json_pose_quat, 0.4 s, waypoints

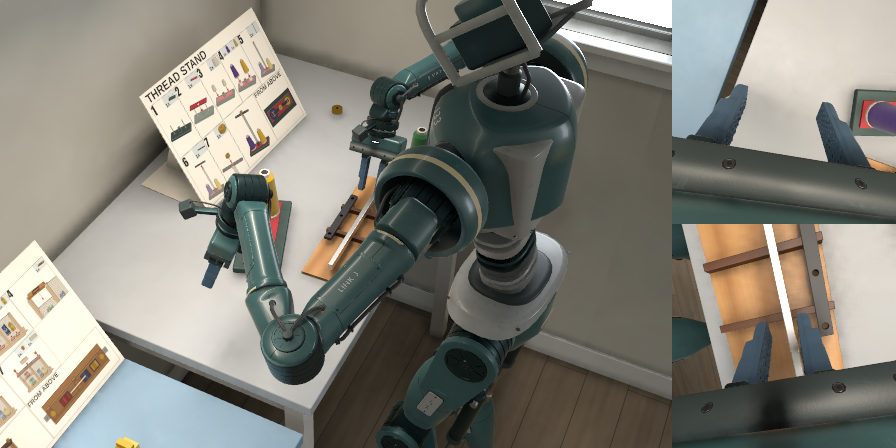R 338 -95 85, -7 40 -91, 99 15 0, 26. L 393 356 197, 33 11 -94, 33 -95 1, 67. Base. Camera -412 1210 1404, 39 -61 -69, -84 -55 1
{"right": {"position": [0.338, -0.095, 0.085], "rotation": [0.160, -0.638, -0.742, -0.135], "gripper": 0.026}, "left": {"position": [0.393, 0.356, 0.197], "rotation": [0.025, -0.971, -0.163, -0.174], "gripper": 0.067}, "base": [0.000, 0.000, 0.000]}

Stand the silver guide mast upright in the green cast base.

{"right": {"position": [0.337, -0.095, 0.086], "rotation": [0.159, -0.638, -0.741, -0.135]}, "left": {"position": [0.372, 0.416, 0.202], "rotation": [0.042, -0.953, -0.247, -0.169]}}
